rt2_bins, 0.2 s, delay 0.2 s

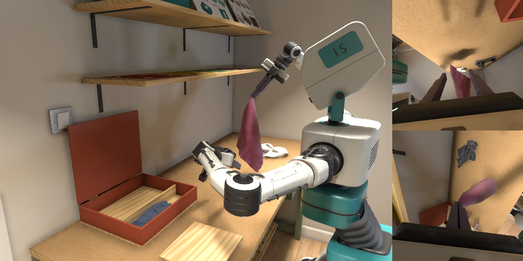R 456 -113 427, 54 30 -79, -80 -13 -59, 2. L 419 148 166, 15 -87 -47, 99 17 0, 70. Base. Camera -179 1092 596, 62 -75 -25, -77 -63 -1

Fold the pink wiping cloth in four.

0 128 128 128 128 128 128 248 128 128 128 128 128 128 115 128 128 128
